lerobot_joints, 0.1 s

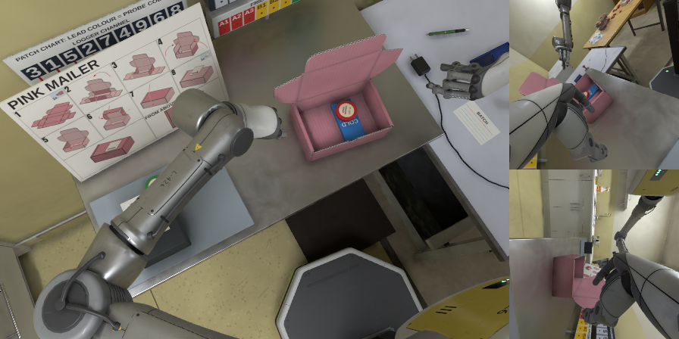R joints 22 77 -59 105 -8 36 -2, 530 -259 146, 69 50 -52, -47 86 20, 31, tips 13 18 134, 17 84 135, 7 47 80, -11 43 72. L joints 46 61 -55 117 92 -57 -48, 547 172 130, 14 -3 -99, 18 98 0, 45, tips 12 -9 134, 17 -93 135, 7 -47 80, -11 -44 71. Torso joints 884. Base. Camera 260 298 975, 26 -10 -96, -37 -93 0
{"right_j1.pos": 21.6, "right_j2.pos": 76.8, "right_j3.pos": -59.2, "right_j4.pos": 105.3, "right_j5.pos": -8.1, "right_j6.pos": 36.2, "right_j7.pos": -2.3, "right_grip.pos": 30, "right_thumb_x.pos": 13.2, "right_thumb_y.pos": 17.9, "right_thumb_z.pos": 133.8, "right_index_x.pos": 16.6, "right_index_y.pos": 83.9, "right_index_z.pos": 135.3, "right_middle_x.pos": 6.5, "right_middle_y.pos": 47.2, "right_middle_z.pos": 80.3, "right_ring_x.pos": -10.6, "right_ring_y.pos": 43.5, "right_ring_z.pos": 71.5, "left_j1.pos": 46.5, "left_j2.pos": 60.7, "left_j3.pos": -54.6, "left_j4.pos": 117.1, "left_j5.pos": 92.2, "left_j6.pos": -57.1, "left_j7.pos": -47.6, "left_grip.pos": 43, "left_thumb_x.pos": 11.7, "left_thumb_y.pos": -8.5, "left_thumb_z.pos": 133.9, "left_index_x.pos": 16.7, "left_index_y.pos": -92.9, "left_index_z.pos": 135.4, "left_middle_x.pos": 6.8, "left_middle_y.pos": -46.7, "left_middle_z.pos": 79.7, "left_ring_x.pos": -11.2, "left_ring_y.pos": -43.8, "left_ring_z.pos": 70.7, "t1.pos": 883.6, "forward.pos": 0.0, "left.pos": 0.0, "turn_left.pos": 0.0}

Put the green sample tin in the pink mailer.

{"right_j1.pos": 21.6, "right_j2.pos": 76.8, "right_j3.pos": -59.2, "right_j4.pos": 105.3, "right_j5.pos": -8.1, "right_j6.pos": 36.2, "right_j7.pos": -2.3, "right_grip.pos": 30, "right_thumb_x.pos": 13.4, "right_thumb_y.pos": 17.7, "right_thumb_z.pos": 133.8, "right_index_x.pos": 16.6, "right_index_y.pos": 83.9, "right_index_z.pos": 135.3, "right_middle_x.pos": 6.5, "right_middle_y.pos": 47.3, "right_middle_z.pos": 80.7, "right_ring_x.pos": -10.6, "right_ring_y.pos": 43.5, "right_ring_z.pos": 71.6, "left_j1.pos": 45.6, "left_j2.pos": 64.7, "left_j3.pos": -52.0, "left_j4.pos": 112.2, "left_j5.pos": 101.6, "left_j6.pos": -61.6, "left_j7.pos": -58.9, "left_grip.pos": 44, "left_thumb_x.pos": 11.9, "left_thumb_y.pos": -9.5, "left_thumb_z.pos": 133.9, "left_index_x.pos": 16.7, "left_index_y.pos": -93.2, "left_index_z.pos": 135.4, "left_middle_x.pos": 6.8, "left_middle_y.pos": -47.1, "left_middle_z.pos": 79.4, "left_ring_x.pos": -11.2, "left_ring_y.pos": -44.0, "left_ring_z.pos": 70.6, "t1.pos": 883.6, "forward.pos": 0.0, "left.pos": 0.0, "turn_left.pos": 0.0}
